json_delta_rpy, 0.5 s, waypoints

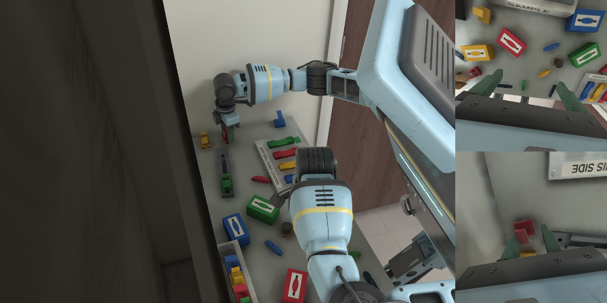R 465 -592 34, 1 0 -100, -25 97 0, 41. L 359 -69 189, 0 0 -100, 0 -100 0, 110. Base. Camera 599 478 1012, -9 -71 -70, -98 18 -6

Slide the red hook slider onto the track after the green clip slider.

{"right": {"position": {"x": 0.1, "y": 0.1, "z": 1.1}, "grip": 0.09}, "left": {"position": {"x": 0.1, "y": 0.2, "z": 0.0}}, "base": {"forward": 0.1, "left": 0.0, "turn_left": 0.0}}
